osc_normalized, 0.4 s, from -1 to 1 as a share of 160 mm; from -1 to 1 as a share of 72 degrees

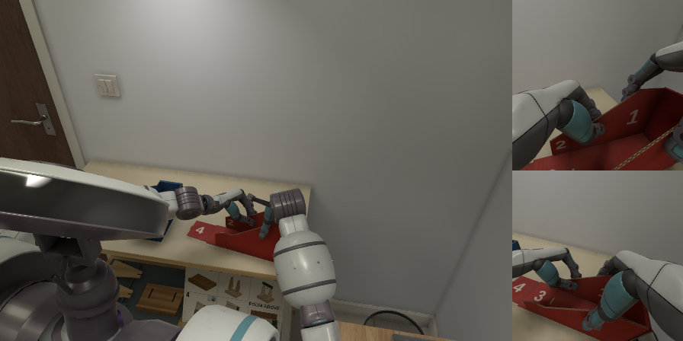R 731 -26 957, 2 31 -95, 100 -1 2, 85, tips 22 4 156, 30 110 155, 6 111 155. L 776 52 899, 10 -64 -77, -99 2 -14, 0, tips 24 -47 152, 30 -65 155, 7 -63 153. Base. Camera -171 -314 1913, 74 27 -62, 34 -94 0

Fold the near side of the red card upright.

[-0.005, 0.000, -0.001, 0.005, 0.004, 0.004, -0.18, 0.000, 0.000, 0.000, 0.000, 0.000, 0.000, 0.000, 0.000, 0.000, -0.002, 0.064, 0.089, 0.021, -0.014, -0.042, 1.00, -0.008, 0.179, 0.072, 0.007, -0.139, 0.062, 0.001, -0.055, 0.027, 0.000, 0.000, 0.000]
